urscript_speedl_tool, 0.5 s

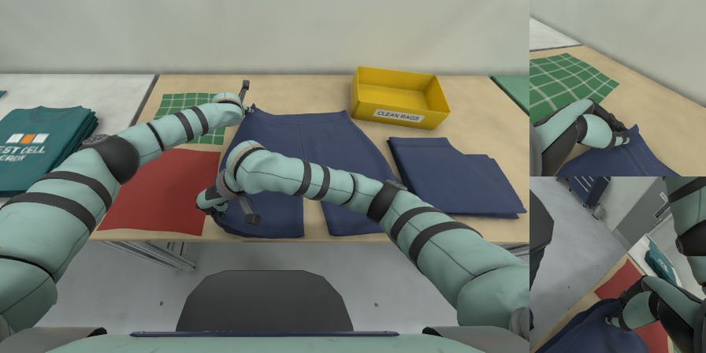R -116 460 186, 0 100 0, -100 0 0, 0, tips 13 30 105, 18 40 105, 4 42 106. L -51 482 583, 66 58 47, 73 -34 -60, 0, tips 14 -34 105, 19 -43 106, 3 -40 105. Base. Head 0 52. Camera 529, 0 84 54, 100 0 0

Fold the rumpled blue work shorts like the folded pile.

speedl(in_tool([-0.002, -0.049, -0.107, 0.00, 0.00, 0.00]), a=5) # right
rq_move(255) # right
set_thumb([0.000, 0.000, 0.000]) # right
set_index([0.000, 0.000, 0.000]) # right
set_middle([0.000, 0.000, 0.000]) # right
speedl(in_tool([0.035, 0.027, -0.011, 0.12, 0.00, 0.06]), a=5) # left
rq_move(255) # left
set_thumb([0.000, 0.000, 0.000]) # left
set_index([0.000, 0.000, 0.000]) # left
set_middle([0.000, 0.000, 0.000]) # left
set_base([0.000, 0.000, 0.000])
set_head([0.00, 0.00])
